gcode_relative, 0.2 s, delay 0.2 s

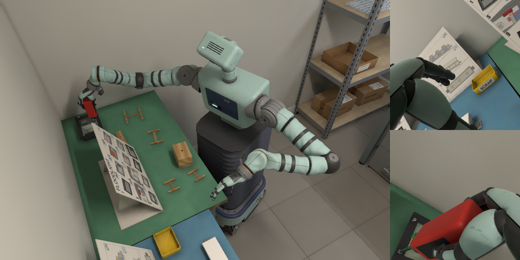R 525 -529 223, -1 -1 -100, 77 -64 0, 36, tips 13 13 104, 17 62 105, 4 63 105. L 463 267 149, 43 -12 -89, -86 23 -45, 81, tips 13 10 103, 18 -89 104, 3 -89 105. Base. Camera 985 637 1165, -51 -48 -71, -66 75 -4

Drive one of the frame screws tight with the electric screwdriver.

T1 G91 G1 X0.0 Y0.2 Z-1.3 A-0.1 B-0.1 C-0.2 S21.3
T2 G91 G1 X0.0 Y0.4 Z-0.1
